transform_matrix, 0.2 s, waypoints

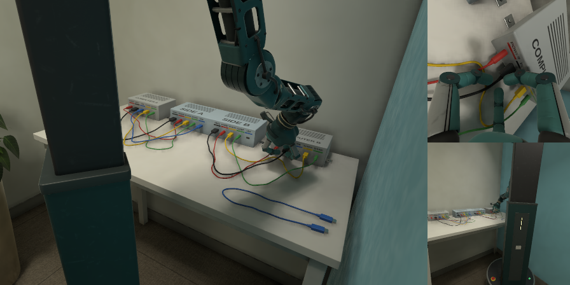R 477 197 39, 45 28 -85, 84 -46 29, 21, tips 0 -20 137, 16 9 137, -16 9 137. Base. Camera -100 -453 454, 39 82 -43, 91 -40 5
matrix: 0.305 0.841 0.448 0.477 0.844 -0.457 0.282 0.197 0.442 0.291 -0.849 0.039; gripper: 0.021; thumb: 0.000 -0.020 0.137; index: 0.016 0.009 0.137; middle: -0.016 0.009 0.137
base: 0.000 0.000 0.000

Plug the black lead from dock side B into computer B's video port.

matrix: 0.320 0.836 0.446 0.464 0.840 -0.468 0.275 0.183 0.439 0.286 -0.852 0.058; gripper: 0.023; thumb: 0.000 -0.021 0.137; index: 0.016 0.009 0.136; middle: -0.017 0.009 0.137
